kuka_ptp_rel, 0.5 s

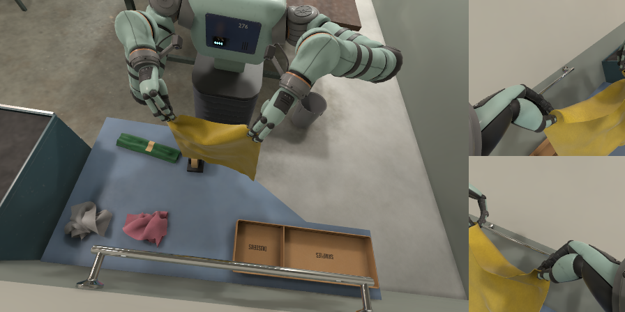R joints 57 16 3 124 72 -128 87, 517 -107 449, 37 50 -79, 91 -3 40, 0, tips 13 36 105, 18 43 106, 4 42 106. L joints 95 64 -56 105 99 -77 84, 540 92 469, 12 -35 -93, -96 18 -19, 0, tips 13 -35 103, 18 -47 105, 3 -47 104. Torso joints 269. Base. Camera 810 32 875, -44 5 -90, -11 99 11

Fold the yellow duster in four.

R: PTP_REL {A1 2.47, A2 2.23, A3 2.17, A4 -9.72, A5 13.06, A6 -4.29, A7 7.69}
L: PTP_REL {A1 -4.10, A2 1.07, A3 -0.40, A4 3.69, A5 -3.29, A6 3.01, A7 1.79}
